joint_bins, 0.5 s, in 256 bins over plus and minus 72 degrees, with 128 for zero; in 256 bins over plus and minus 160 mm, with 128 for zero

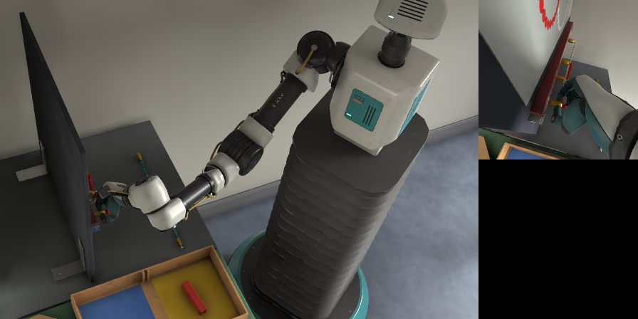R joints 49 7 52 -36 -96 124, 603 -422 211, 41 -18 -90, -56 -83 -9, 2, tips 17 34 106, 20 56 108, 7 45 62, -10 43 56, -22 41 51. Torso joints 392. Base. Camera 1317 264 1681, -58 -27 -77, -56 82 13

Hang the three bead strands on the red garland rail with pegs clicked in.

129 128 125 128 129 129 0 130 135 124 130 122 123 128 128 129 128 128 128 128 128 128 128 128 128 128
